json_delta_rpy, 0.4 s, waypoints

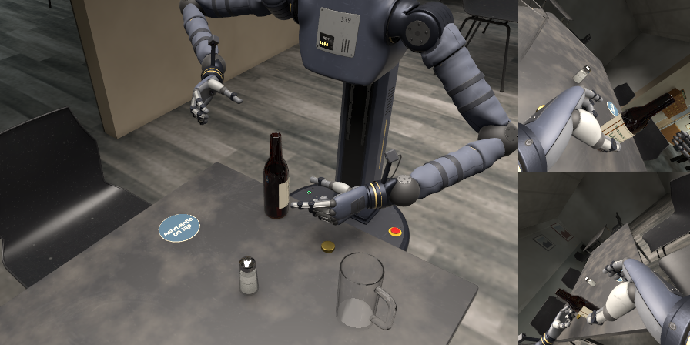R 455 -133 196, 23 96 -15, 97 -23 1, 88, tips 15 -5 124, 21 98 126, 4 98 125, -12 98 122, -28 97 106. L 515 179 97, 18 -98 -9, -98 -18 0, 61, tips 15 5 124, 15 -99 126, 7 -44 74, -10 -40 66, -21 -39 60. Camera 1232 648 787, -61 -52 -59, -63 77 -3

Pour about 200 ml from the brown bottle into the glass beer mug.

{"right": {"position": {"x": -4.0, "y": -20.6, "z": 6.9}, "rotation": {"roll": -1.3, "pitch": 0.6, "yaw": 3.5}, "thumb": {"thumb_x": 0.1, "thumb_y": 0.0, "thumb_z": 0.0}, "index": {"index_x": -0.1, "index_y": 0.0, "index_z": 0.0}, "middle": {"middle_x": 0.0, "middle_y": 0.2, "middle_z": 0.0}, "ring": {"ring_x": 0.0, "ring_y": 0.2, "ring_z": 0.0}, "little": {"little_x": -0.3, "little_y": 1.5, "little_z": -0.3}}, "left": {"position": {"x": -2.9, "y": -11.2, "z": 0.5}, "rotation": {"roll": -4.6, "pitch": -1.1, "yaw": -0.3}, "grip": 0.63, "thumb": {"thumb_x": 0.3, "thumb_y": -1.0, "thumb_z": -0.1}, "index": {"index_x": 0.1, "index_y": 0.1, "index_z": 0.0}, "middle": {"middle_x": 0.0, "middle_y": 0.0, "middle_z": 0.1}, "ring": {"ring_x": -0.1, "ring_y": 0.0, "ring_z": -0.4}, "little": {"little_x": 0.3, "little_y": 0.0, "little_z": 0.0}}}
